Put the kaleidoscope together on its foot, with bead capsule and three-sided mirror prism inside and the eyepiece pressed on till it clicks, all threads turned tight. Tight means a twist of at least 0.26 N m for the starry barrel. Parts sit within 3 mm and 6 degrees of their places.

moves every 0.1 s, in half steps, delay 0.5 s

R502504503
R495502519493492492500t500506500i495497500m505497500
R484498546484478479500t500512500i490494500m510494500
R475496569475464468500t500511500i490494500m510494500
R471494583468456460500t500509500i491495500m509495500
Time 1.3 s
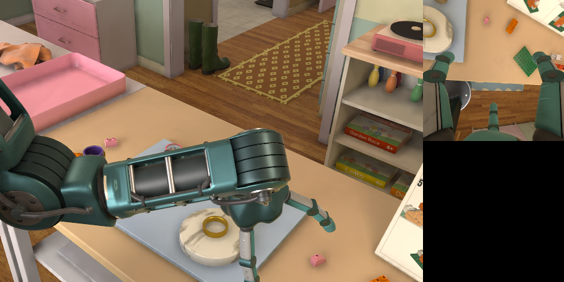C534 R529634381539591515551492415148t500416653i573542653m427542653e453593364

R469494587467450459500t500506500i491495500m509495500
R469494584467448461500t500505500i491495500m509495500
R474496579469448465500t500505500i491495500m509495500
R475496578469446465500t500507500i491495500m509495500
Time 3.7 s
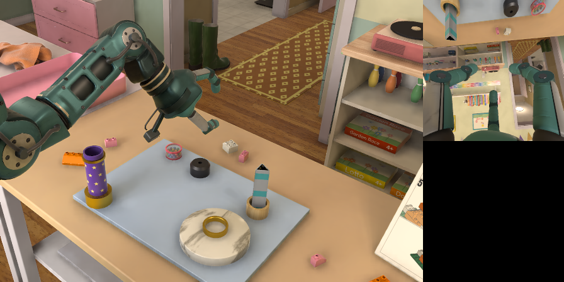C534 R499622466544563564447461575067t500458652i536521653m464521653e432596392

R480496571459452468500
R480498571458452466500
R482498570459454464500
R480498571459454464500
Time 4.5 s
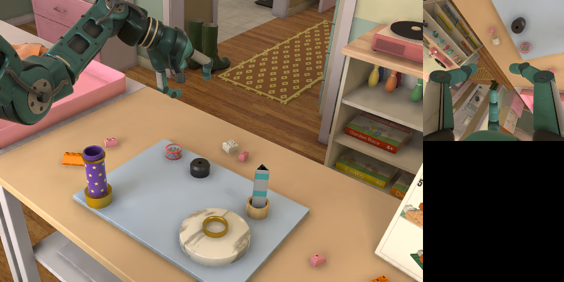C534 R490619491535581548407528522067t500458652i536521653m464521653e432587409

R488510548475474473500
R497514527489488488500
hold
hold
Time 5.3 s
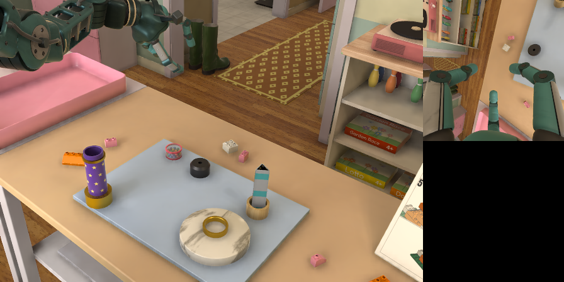C534 R484616511553579532433562460067t500458652i536521653m464521653e429575426

R505520513
hold
R504516511
hold
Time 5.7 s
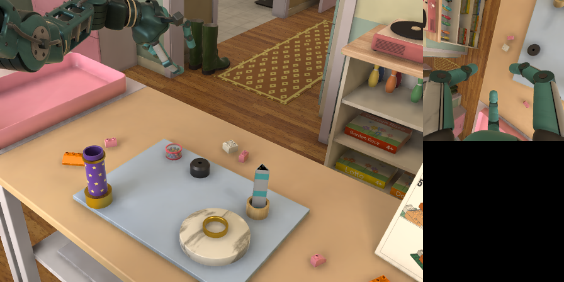C534 R484616510553579532432562460067t500458652i536521653m464521653e429575426

hold
hold
R504524511e492540470
R504536511e492552470
R504548511e492564470
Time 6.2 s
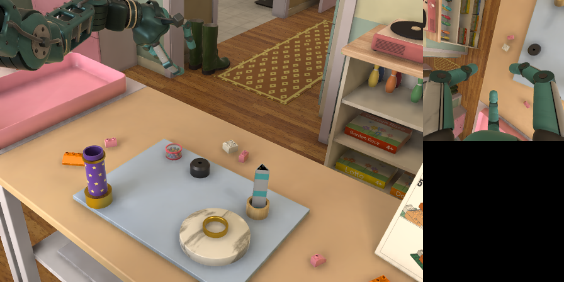C534 R484617511553579532432562460067t500458652i536521653m464521653e429574426

R502554512e490570471
R502562512e490572471
R504564511e492572470
R504560511e492572470
R504556511e492572470
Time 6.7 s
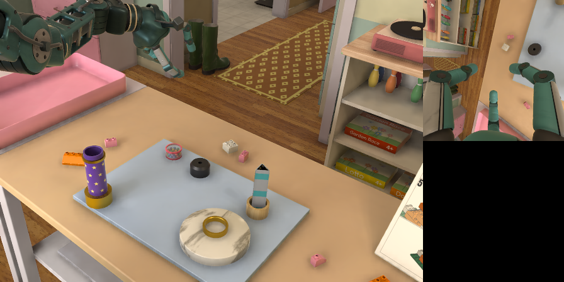C534 R484621511553579532432562460067t500458652i536521653m464521653e429578427

R504552511e491574468
R502554512e491574468
R502556512e492574470
R502554512e492574470
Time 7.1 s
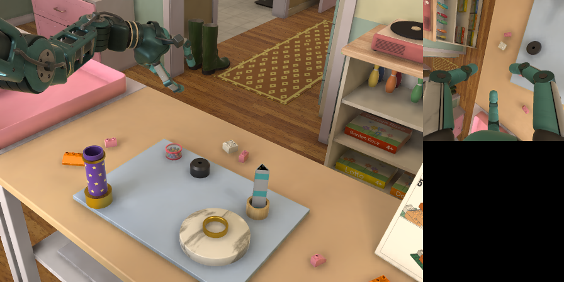C534 R484631511553579532432562460067t500458652i536521653m464521653e429587427

R504554511e492574470
R504550511e492574470
R504550511e492572470
R502552512e491570473
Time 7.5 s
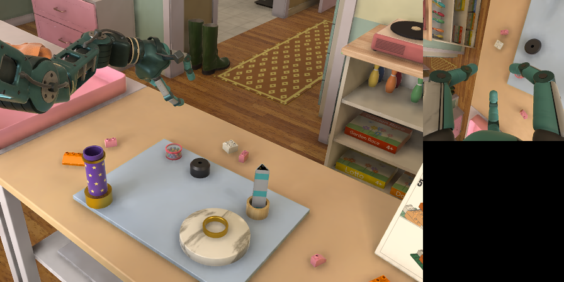C534 R484641511553579532432561460067t500458652i536521653m464521653e429596427

R502552512e491570473
R503550514e491570473
R505550513e491570473
R504550511e491570473
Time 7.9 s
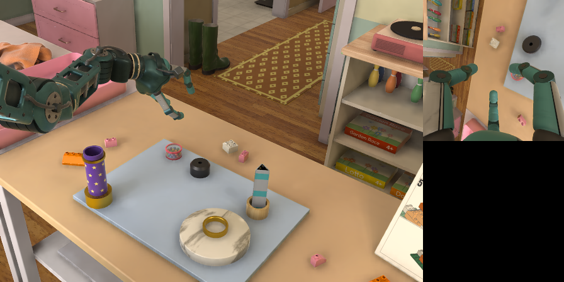C534 R484649511553579532432561460067t500458652i536521653m464521653e429603426

R504548511e491570473
R502550512e491570473
R502548512e491570473
R502542512e491570473
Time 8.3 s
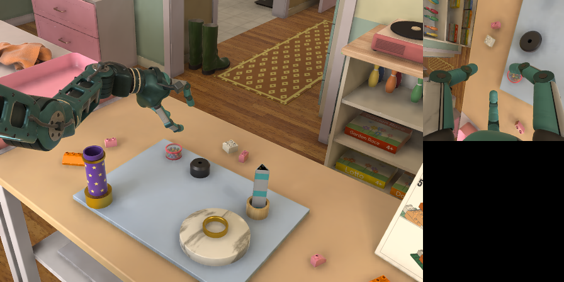C534 R484659511553579532432561460067t500458652i536521653m464521653e429615426

R504534511e491564473
R503522510
R503512510
hold
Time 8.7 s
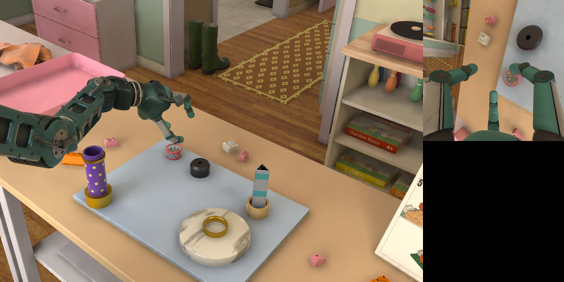C534 R484667511553579532432561460067t500458652i536521653m464521653e429624426

hold
hold
R501530513
R496550514t500503500i497498500m503498500
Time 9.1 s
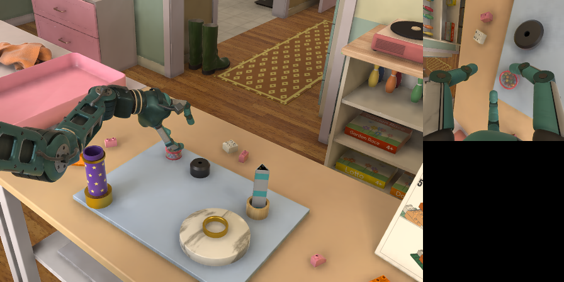C534 R484671511553579532432561460067t500458652i536521653m464521653e429629426

R499556514t500508500i493496500m507496500
R502552515t500501500i498499500m502499500
R503536514t500505499i493496498m507496498
Rt500503500i497498500m503498500
R504514516i496498500m504498500
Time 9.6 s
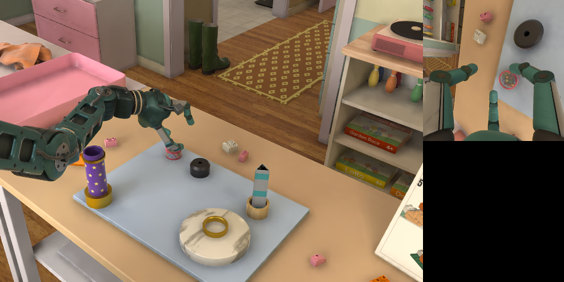C534 R483674511553579532432561460067t500458652i536521653m464521653e429628427

Rt500504501i501501501m499501501
Rt500501499i498499499m502499499
Rt500504499i493496498m507496498
Rt500506497i488493496m512493496
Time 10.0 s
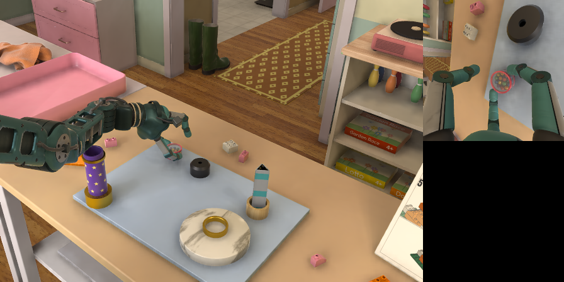C534 R483680511553579532432561460057t500462652i532518652m468518652e429626429

Rt500506498
hold
R504508516
R504498516e491516473
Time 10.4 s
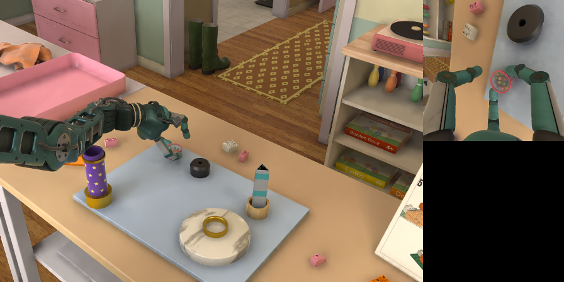C534 R483680511553579532432561460050t500468652i529517652m471517652e429625429

R504486516e492500474
R504474516e492490474
R503468514e492492470
R503462514e491494468
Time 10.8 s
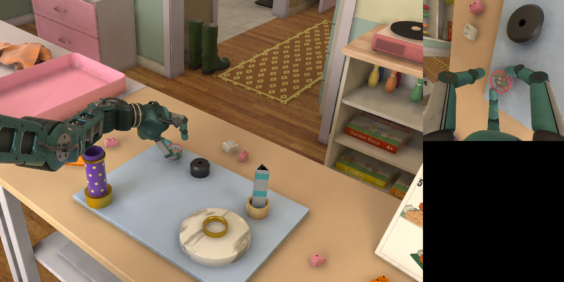C534 R483680511553579532432561460044t500473650i528516652m472516652e429625429

R503464514e491494468
R503470514e493490472
R503474514e491486473
R504470516e491486473
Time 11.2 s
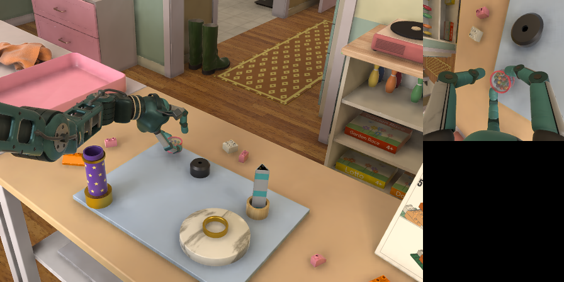C534 R483672511553579532432561460044t500474650i528516652m472516652e429618429

R504472516498500501500e493488472
R505474513e493490472
R504476511e492490470
R502476512e490488471
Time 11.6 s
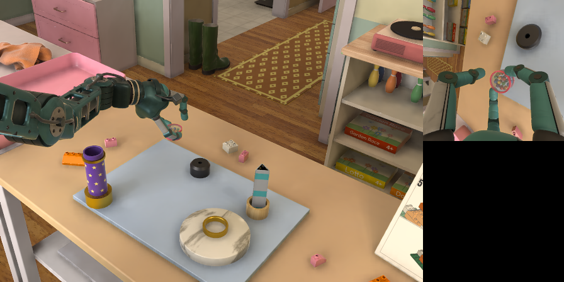C534 R483663511553579532432561460044t500474650i528516652m472516652e429611428

R503474514e490488471
R503474514497502499500e491490473
R504478511e492494470
R504484511e492494470
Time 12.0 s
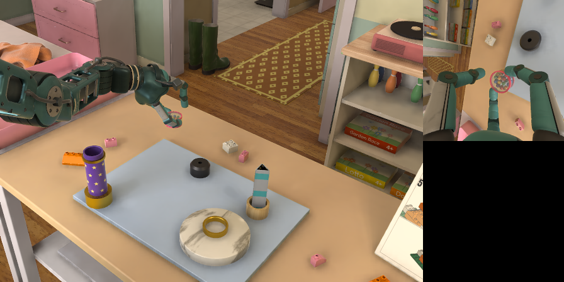C534 R483653511552579532432561459044t500474650i528516652m472516652e429599428

R504484511e492494470
R504484511e491494468
R504484511496500500500e491494468
R504488511e492494470
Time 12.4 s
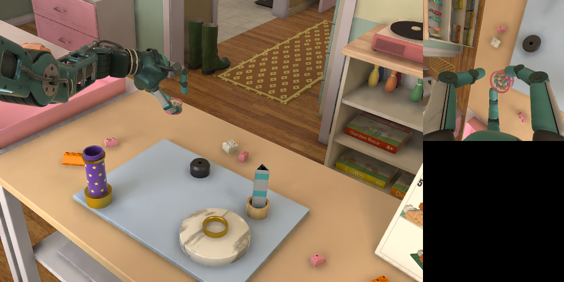C534 R483643511553579531432561460044t500474650i528516652m472516652e429590429

R504496511e492494470
R503506510e491498473
hold
hold
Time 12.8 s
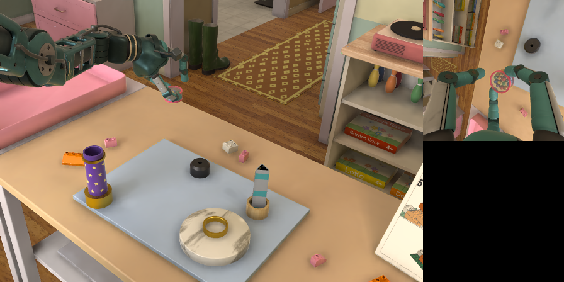C534 R483635511553579532432561460044t500474650i528516652m472516652e429583429

R503534510
hold
hold
R511540487496504500500
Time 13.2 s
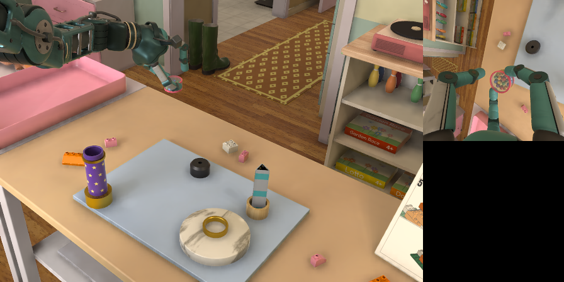C534 R483629511553579532432561460044t500474650i528516652m472516652e429574430

R521546460497508499500
R530552439500510500500
R533552428500510500500
R535552423500510500500
R535550423499510498500
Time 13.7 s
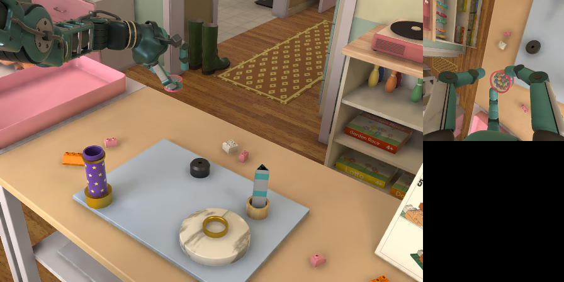C534 R483629511553579532432561460044t500474650i528516652m472516652e429573430

R534552421499512498500
R535552420500512500500
R535550420500510500500
R534550419500510500500
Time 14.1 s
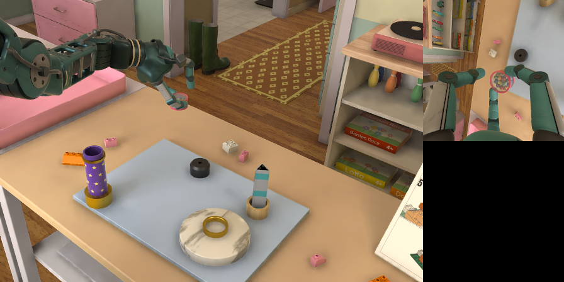C534 R488637495554579528429561464044t500474650i528516652m472516652e429588414

R533550419499512498500
R533552419499512498500
R534552419500510500500
R533552417500510500500
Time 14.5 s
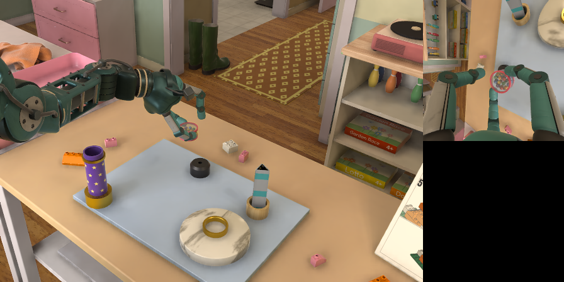C534 R495646478556579524427561469044t500474650i528516652m472516652e429594404

R533550419500510500500
R532548422500510500500
R526542437499508498500
R520534454497506499500
